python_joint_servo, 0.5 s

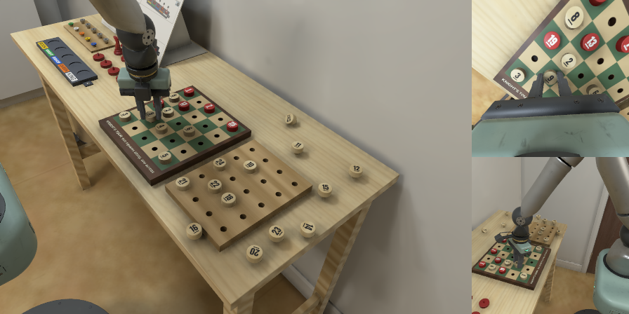R joints -6 29 8 120 0 26 -39, 476 119 44, 6 8 -99, 79 -61 0, 27. Torso joints 492. Camera 159 -577 588, 48 56 -68, 78 -63 4
arm.servo_j([-0.112, 0.510, 0.143, 2.097, -0.008, 0.458, -0.673])
arm.gripper.move(0.027)
torso.move(0.492)

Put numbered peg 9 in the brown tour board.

arm.servo_j([-0.112, 0.530, 0.143, 2.100, -0.010, 0.436, -0.674])
arm.gripper.move(0.000)
